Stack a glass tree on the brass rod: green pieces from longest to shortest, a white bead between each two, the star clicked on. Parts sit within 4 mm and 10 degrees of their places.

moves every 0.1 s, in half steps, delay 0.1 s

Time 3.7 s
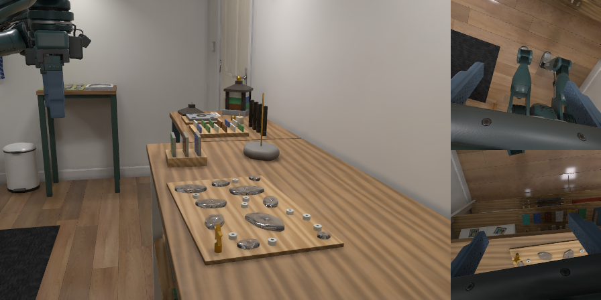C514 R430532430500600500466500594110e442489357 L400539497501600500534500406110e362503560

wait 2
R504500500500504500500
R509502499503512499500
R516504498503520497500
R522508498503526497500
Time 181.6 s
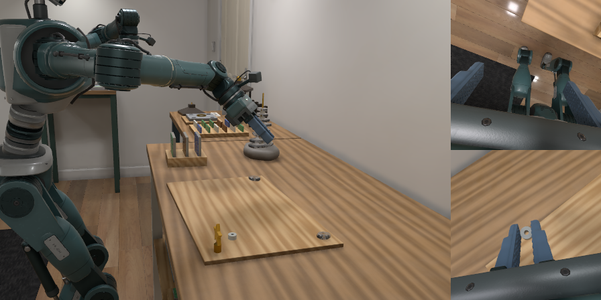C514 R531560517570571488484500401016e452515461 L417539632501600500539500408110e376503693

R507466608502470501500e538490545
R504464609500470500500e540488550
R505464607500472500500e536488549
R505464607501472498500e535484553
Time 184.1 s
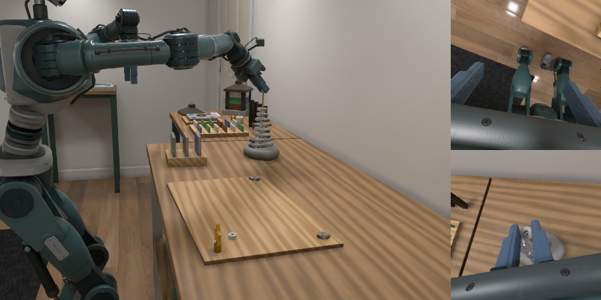C514 R535542610559571539555500417016e474508519 L417539632501600500539500408110e376503693

R500518500
R500532500
R500544500
R500546500
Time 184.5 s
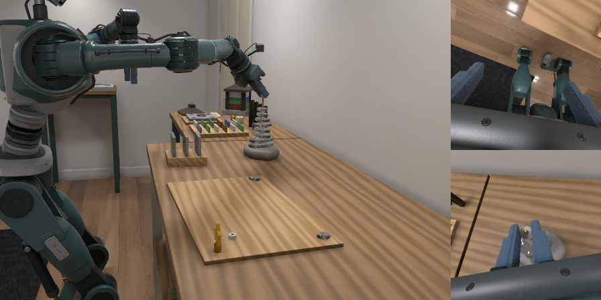C514 R535547610559571539555500417016e474511519 L417539632501600500539500408110e376503693

R500540500
R500528500
R500516500
hold
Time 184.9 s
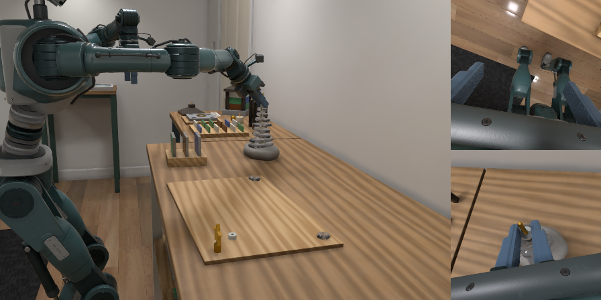C514 R535554610559571539555500417016e474515519 L417539632501600500539500408110e376503693

hold
R500504500499500502510
hold
R500502500
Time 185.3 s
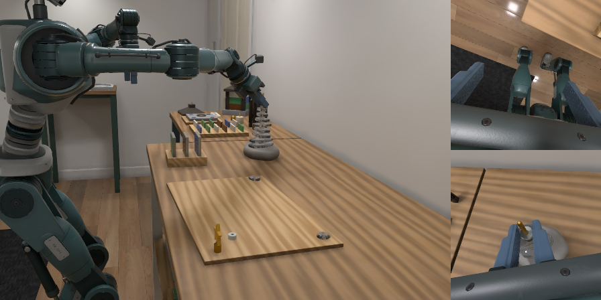C514 R535554610559571539555500417022e474515519 L417539632501600500539500408110e376503693

hold
R497498497
R493488495
R483480484500502500509
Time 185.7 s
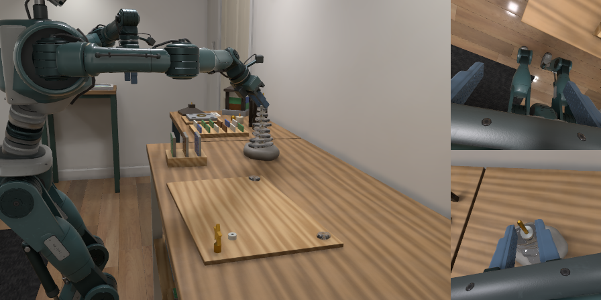C514 R535554609559571539555500417026e474515519 L417539632501600500539500408110e376503693

R467480470500504500500
R465494452500512500500
R478516437500522500500
R488536428500530500500e497506458
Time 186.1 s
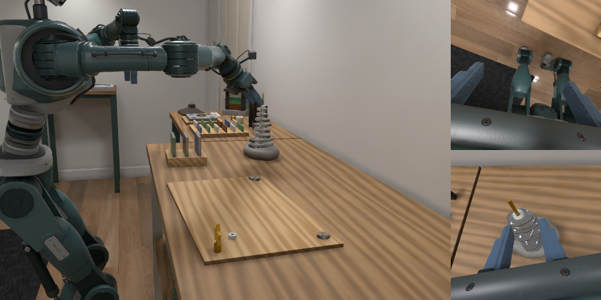C514 R529552602561571535550500413035e474513511 L417539632501600500539500408110e376503693

R495546421500536500500e498510462
R498548418498538499500e495512468
R497552415497540501500e495520470
R496550417500540500500e495522474
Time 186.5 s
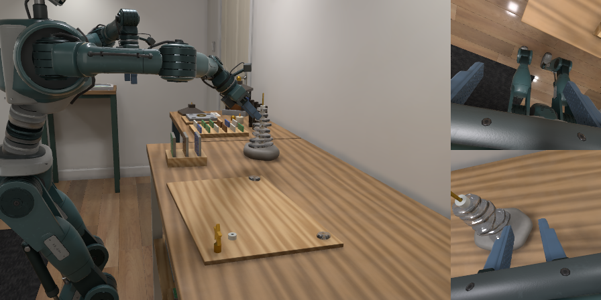C514 R528561584569571518525500403035e473515503 L417539632501600500539500408110e376503693

R496550417500540500500
R496550419500538500500
R496548417500538500500
R495552416499540502500
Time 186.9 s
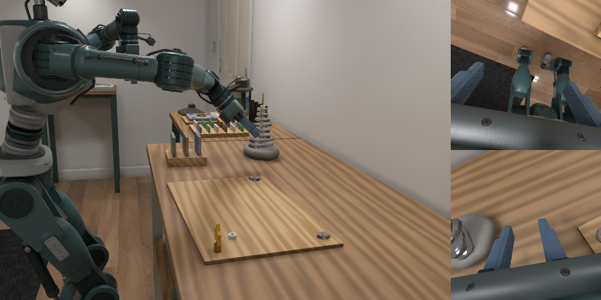C514 R527572567571570498496500400035e472520497 L417539632501600500539500408110e376503693

R495550416499540502500
R496548419498536499500
R495546421498530499500
R495542425500524500500e488510471
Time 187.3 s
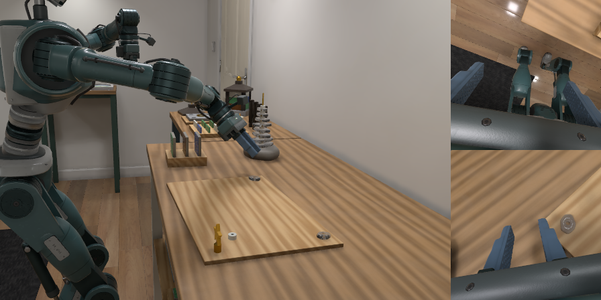C514 R526583549567571478469500405035e470525491 L417539632501600500539500408110e376503693

R496536434500514500500
R495528447500506500500
R496520462
R499510480
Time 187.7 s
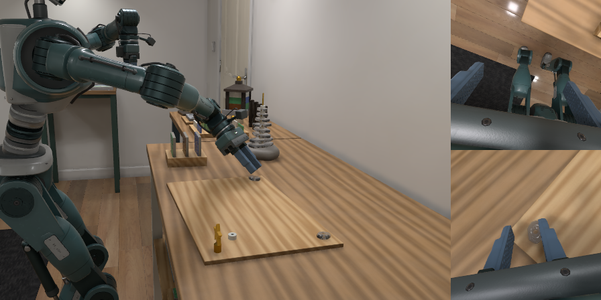C514 R525590536565571472460500408035e467527484 L417539632501600500539500408110e376503693

R500504494
hold
R500500500
hold
R501504498
R501510496
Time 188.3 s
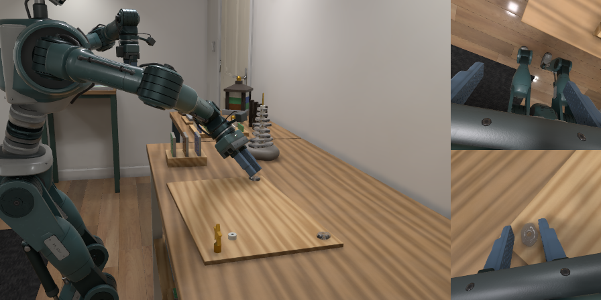C514 R525591534565571472460500408035e466528482 L417539632501600500539500408110e376503693

R501514496
R501516498
R499514502
R499510502
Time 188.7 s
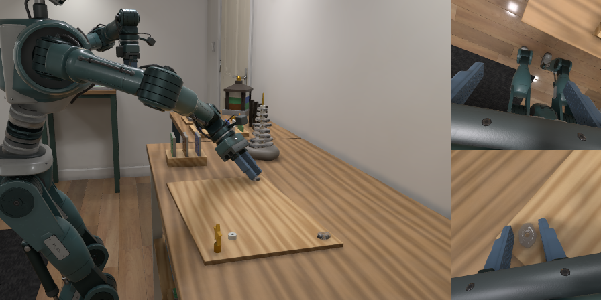C514 R525593533565571472460500408035e465529483 L417539632501600500539500408110e376503693

R500506500
hold
hold
R500506500499500502465
hold
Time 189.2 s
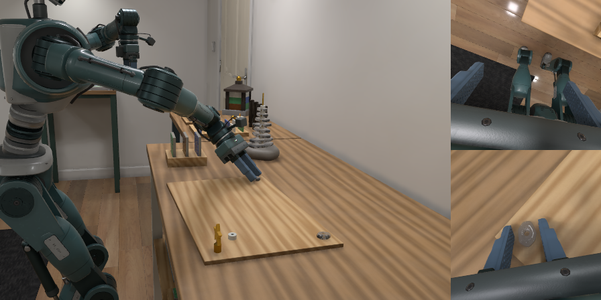C514 R525594534565570472460500408035e465529483 L417539632501600500539500408110e376503693

hold
hold
hold
hold
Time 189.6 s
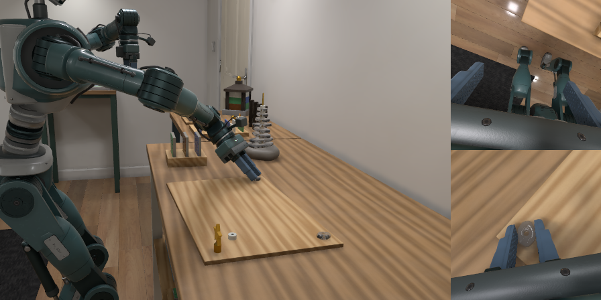C514 R525594534565571472460500408024e466529483 L417539632501600500539500408110e376503693

R500494496
R499482497
R503456508500498500500
R504436521500492500500
R508426544500480500500e507464503
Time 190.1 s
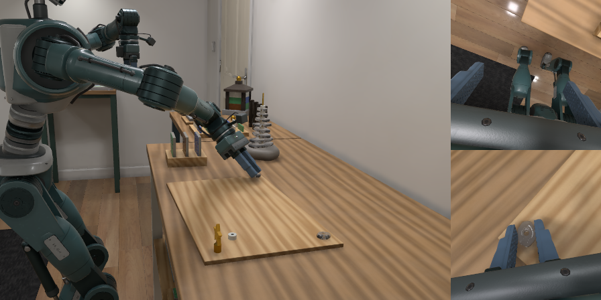C514 R525590534565571472461500408024e466528482 L417539632501600500539500408110e376503693

R510424566500468500500
R513424581500464500500
R512424582500464500500
R512424582500462500500
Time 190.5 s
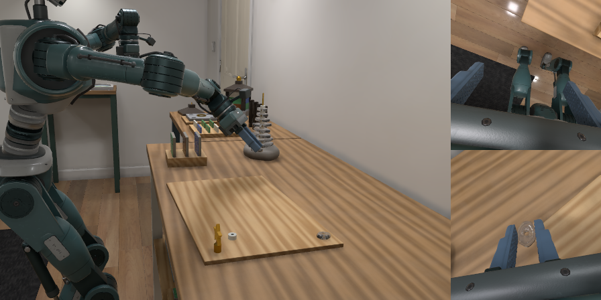C514 R527574547569571486480500402024e467521484 L417539632501600500539500408110e376503693

R512424582500462500500
R512426582500462500500
R512426584502462501500
R510428584503462499500e509468532
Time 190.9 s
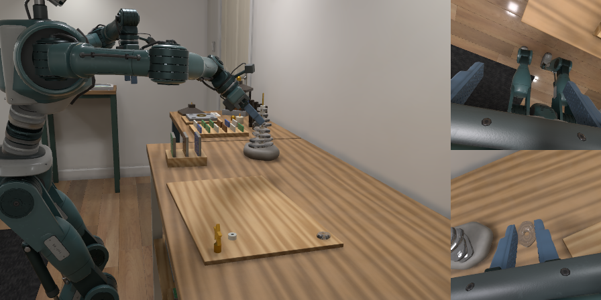C514 R530558565570571505508499400024e470515490 L417539632501600500539500408110e376503693

R509430585501462498500e510466540
R511436591500464500500
R512448595500466500500
R512464600503468499500
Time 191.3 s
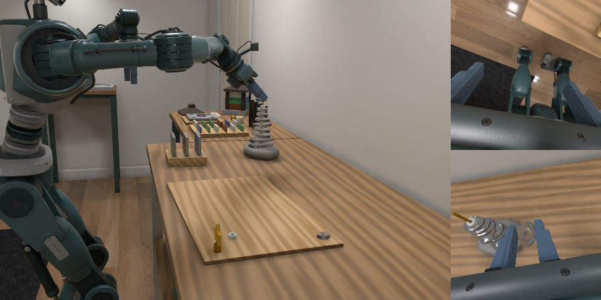C514 R532543583566571524534500406024e472508499 L417539632501600500539500408110e376503693

R512484595501472498500
R509500579500480500500
R507508563500488500500
R505512543500494500500
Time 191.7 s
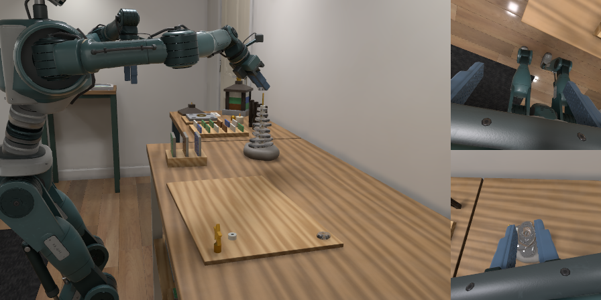C514 R534538603560571537553500415024e474507513 L417539632501600500539500408110e376503693

R504512527
R502506512
hold
hold
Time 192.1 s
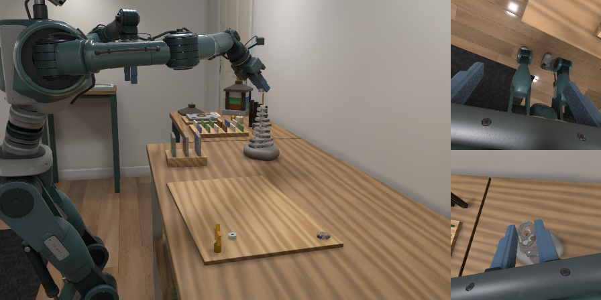C514 R535540609559571539555500417024e474509519 L417539632501600500539500408110e376503693

hold
R502502501
R503506503
R503510503
R501510503
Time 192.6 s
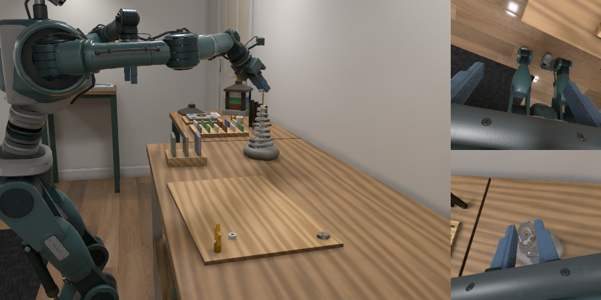C514 R535541610559571539555500416024e474509520 L417539632501600500539500408110e376503693

R500516500
R498524499
R500544500500500500500
R500548500
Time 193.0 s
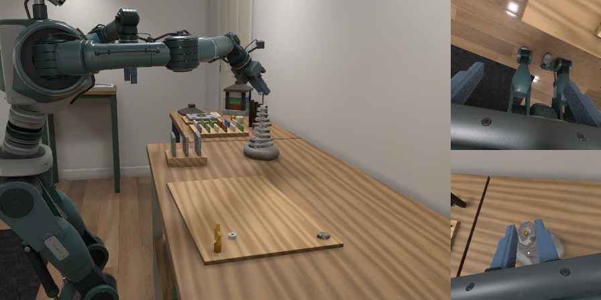C514 R535544610559571539555500416024e474510520 L417539632501600500539500408110e376503693

R500538500
R500524500
hold
hold
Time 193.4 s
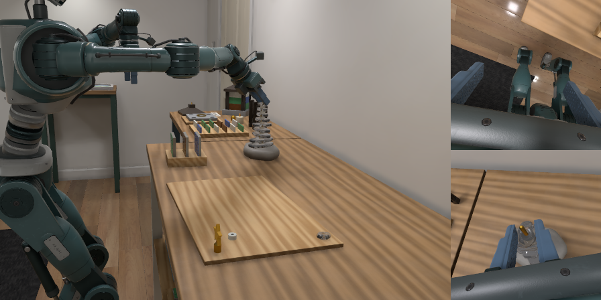C514 R535552610559571539555500416024e474514519 L417539632501600500539500408110e376503693

hold
R500502500500500500510
hold
hold
hold
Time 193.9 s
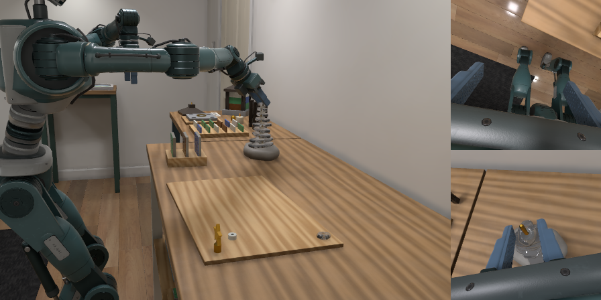C514 R535553610559571539555500416034e474515519 L417539632501600500539500408110e376503693

R499494497
R493484495
R483478484e500482474
R468478466500504500500e500480457
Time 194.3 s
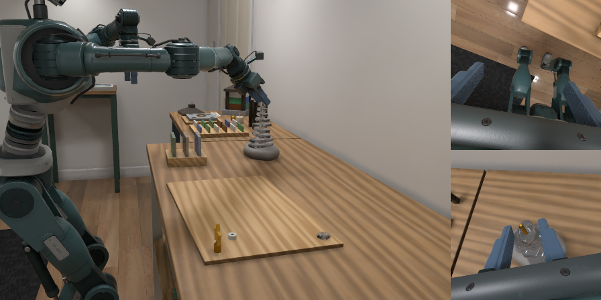C514 R535551609559571539555500416034e474514519 L417539632501600500539500408110e376503693

R471490439500512500492e498490439
R485506414500520500500e496498434
R500518397499528502500
R508526389499532502500
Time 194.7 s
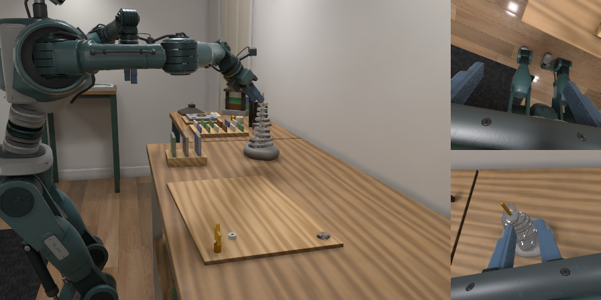C514 R530549597563570534548500412026e473511507 L417539632501600500539500408110e376503693

R510528388500532500500
R509530385500534500500
R506528386500534500500
R505528384500534500500e478504437
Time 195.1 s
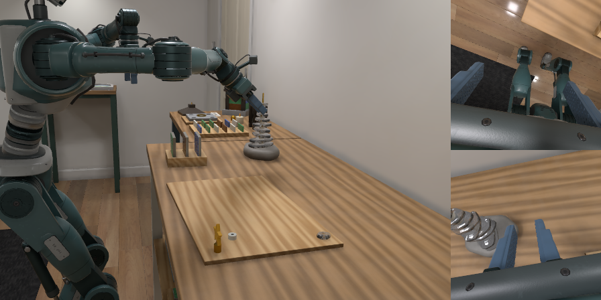C514 R531555573568571518526500403026e470514492 L417539632501600500539500408110e376503693

R503528385499534502500
R498528385499534502500
R496530386497534501500
R494526386498534499500
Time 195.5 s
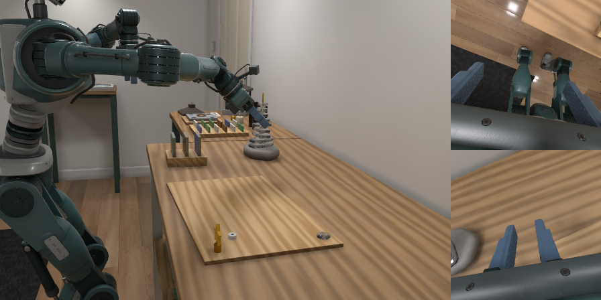C514 R532561548570571501501500400026e465516479 L417539632501600500539500408110e376503693

R489526386500532500500
R488526385500532500500
R482528388500534500500e463502453
R480528387500536500500e463498457
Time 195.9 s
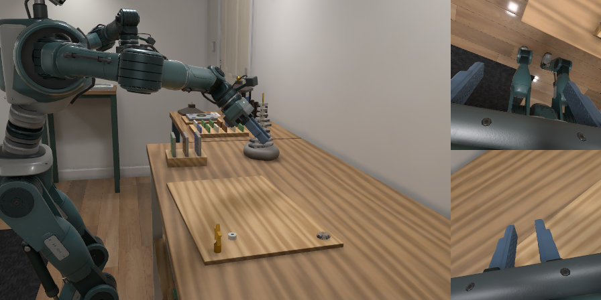C514 R530567524569571484477500403026e457518467 L417539632501600500539500408110e376503693

R478528388500534500500
R476528387497534501500
R472530388497534501500
R470528391500534500500
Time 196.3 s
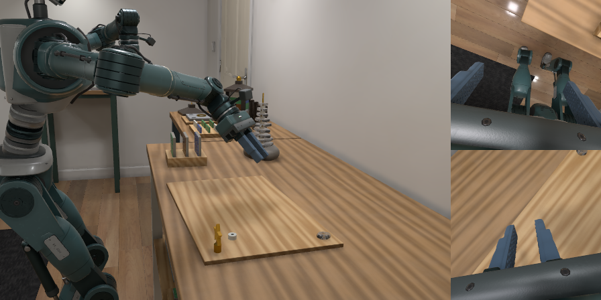C514 R525573499562571466452500412026e449518458 L417539632501600500539500408110e376503693

R466528390500536500500
R464528391500536500500
R461530392500536500500
R460530394500536500500
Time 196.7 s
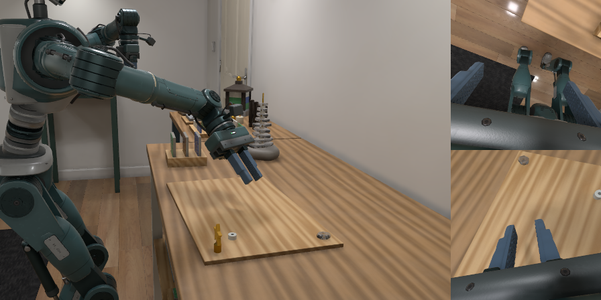C514 R518579476552571452431500427026e440518451 L417539632501600500539500408110e376503693

R463528399500532500500
R468528408499526502500
R473528421499518502500
R482528432500510500500
